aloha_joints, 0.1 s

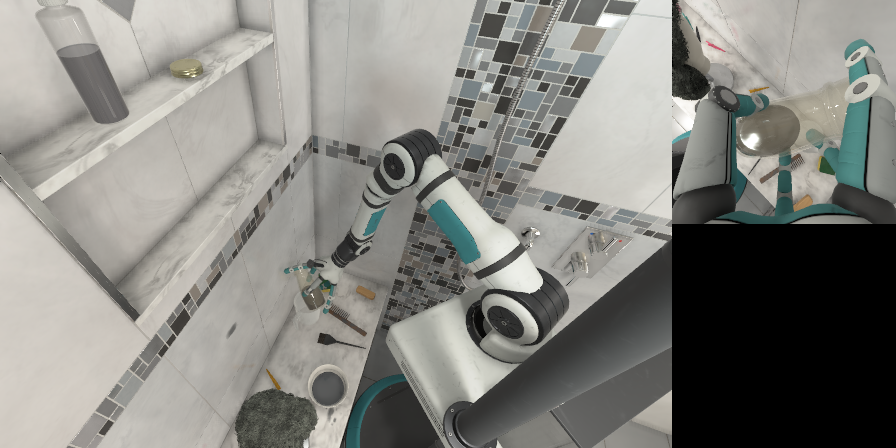R joints -14 60 108 95 38 -23, 511 268 413, 6 64 -77, 61 -63 -48, 66, tips 0 -41 146, 96 -31 141, 22 32 145, -25 36 146, -89 -29 145. Torso joints 865. Camera -66 466 1400, 61 -30 -74, -41 -91 3
[-0.239, 1.048, 1.887, 1.656, 0.655, -0.409, 0.42, 0.000, -0.041, 0.146, 0.096, -0.031, 0.141, 0.022, 0.032, 0.145, -0.025, 0.036, 0.146, -0.089, -0.029, 0.145, 0.865]

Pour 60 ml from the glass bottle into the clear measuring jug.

[-0.238, 1.179, 1.789, 1.686, 0.622, -0.366, 0.33, -0.001, -0.015, 0.135, 0.090, -0.029, 0.145, 0.018, 0.014, 0.139, -0.011, 0.010, 0.135, -0.089, -0.029, 0.145, 0.865]
